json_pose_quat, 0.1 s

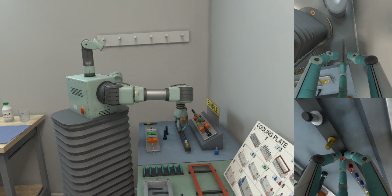R 529 -234 890, 0 0 -100, -16 -99 0, 8, tips 0 -12 146, 10 6 147, -10 6 146. L 379 262 984, 0 0 -100, 39 92 0, 23, tips 0 20 147, 17 -10 147, -17 -10 146. Base. Camera -593 -1238 1502, 62 74 -25, 76 -65 -6
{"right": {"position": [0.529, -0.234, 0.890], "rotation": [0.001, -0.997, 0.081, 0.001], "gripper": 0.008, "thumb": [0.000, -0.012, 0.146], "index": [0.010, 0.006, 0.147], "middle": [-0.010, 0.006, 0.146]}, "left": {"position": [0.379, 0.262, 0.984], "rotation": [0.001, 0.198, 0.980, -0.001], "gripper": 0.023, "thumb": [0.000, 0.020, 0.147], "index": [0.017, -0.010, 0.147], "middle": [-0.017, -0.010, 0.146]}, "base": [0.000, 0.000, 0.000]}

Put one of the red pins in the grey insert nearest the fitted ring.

{"right": {"position": [0.529, -0.234, 0.906], "rotation": [0.001, -0.996, 0.085, 0.001], "gripper": 0.000, "thumb": [0.000, -0.002, 0.141], "index": [-0.003, -0.002, 0.138], "middle": [0.003, -0.002, 0.138]}, "left": {"position": [0.378, 0.262, 0.984], "gripper": 0.024, "thumb": [0.000, 0.019, 0.146], "middle": [-0.018, -0.010, 0.147]}}
